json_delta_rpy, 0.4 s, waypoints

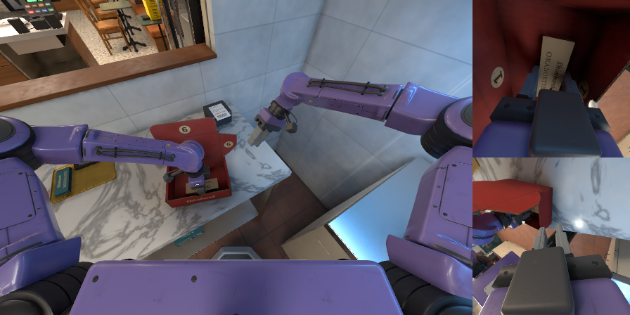R 498 -66 173, -26 51 -82, 36 -73 -57, 21. L 395 141 22, 0 0 -100, -98 -20 0, 47. Base. Head 0 55. Camera 123 0 611, 57 0 -82, 0 -100 0

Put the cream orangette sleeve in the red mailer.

{"right": {"position": {"x": -0.3, "y": 0.4, "z": 0.2}}, "left": {"position": {"x": -0.3, "y": 0.3, "z": 32.2}, "rotation": {"roll": -0.1, "pitch": 0.0, "yaw": 0.0}, "grip": 0.67}}
